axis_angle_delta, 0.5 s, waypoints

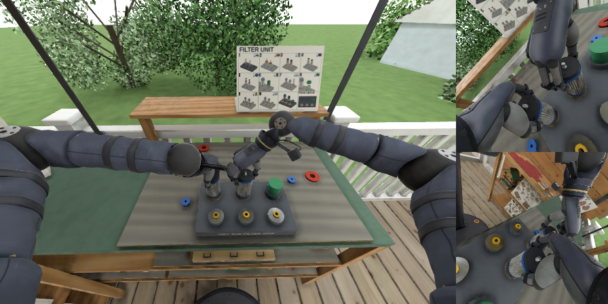R 470 -38 983, 0 0 -100, -34 94 0, 46, tips 15 16 124, 24 78 125, 5 78 125, -10 41 58, -21 40 53. L 461 78 982, 0 0 -100, -99 17 0, 46, tips 15 -17 125, 25 -78 125, 7 -78 125, -10 -41 58, -21 -40 53. Base. Head 3 42. Camera 134 4 1408, 74 4 -67, 5 -100 0

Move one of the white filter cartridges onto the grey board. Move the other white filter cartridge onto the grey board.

right position: -0.1 0.1 8.8; rotation: 0.93 -0.36 0.00 0.1; gripper: 3.1; thumb: 0.3 3.7 -1.1; index: -0.2 -1.8 -0.3; middle: 0.0 -2.0 -0.6; ring: -0.1 0.3 -0.3; little: 0.0 0.1 -0.1
left position: 0.1 0.0 8.4; rotation: -0.04 -0.97 -0.26 0.1; gripper: 3.1; thumb: 0.3 -3.5 -1.1; index: -0.2 1.9 -0.4; middle: -0.1 1.9 -0.6; ring: -0.1 -0.2 -0.2; little: 0.0 -0.1 -0.1
base: 0.0 0.0 0.0
